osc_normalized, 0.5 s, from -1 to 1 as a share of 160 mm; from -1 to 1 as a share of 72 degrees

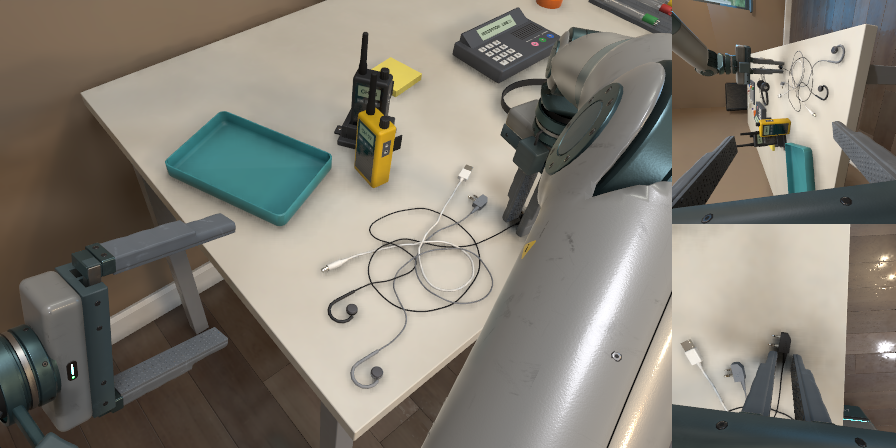R 474 -834 14, 0 0 -100, -100 3 0, 20. L 479 -392 149, 24 -91 -34, -26 28 -92, 128. Camera 169 -341 605, 55 -33 -77, -49 -87 3

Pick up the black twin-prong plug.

[0.003, 0.000, -0.013, -0.004, 0.002, -0.004, 0.69, 0.000, 0.000, 0.000, 0.000, 0.000, 0.000, -1.00]
